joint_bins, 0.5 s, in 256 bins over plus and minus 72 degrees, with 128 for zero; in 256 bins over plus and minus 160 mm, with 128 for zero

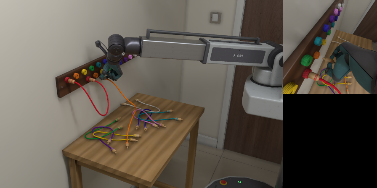R joints -34 96 258 -29 -90 139, 759 363 261, 47 27 -84, -5 -94 -34, 0, tips 16 36 104, 19 60 104, 7 32 69, -8 28 63, -17 31 55. Torso joints 703. Base. Camera 68 1472 784, 37 -83 -42, -91 -41 1

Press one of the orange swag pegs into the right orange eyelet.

130 129 145 130 124 129 1 128 128 128 128 128 128 128 128 128 128 128 128 128 128 128 128 128 128 128
